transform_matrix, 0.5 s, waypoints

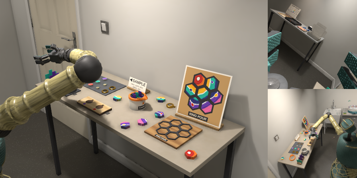R 552 -24 329, -19 98 -7, 96 20 22, 112. Base. Camera -589 -1414 910, 75 49 -43, 54 -84 -2
matrix: -0.226 0.956 -0.187 0.552 0.025 0.198 0.980 -0.024 0.974 0.217 -0.069 0.329; gripper: 0.112
base: 0.000 0.000 0.000

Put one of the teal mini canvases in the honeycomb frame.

matrix: -0.141 0.978 0.155 0.733 0.189 -0.127 0.974 -0.001 0.972 0.166 -0.167 0.278; gripper: 0.068
base: 0.000 0.000 0.001
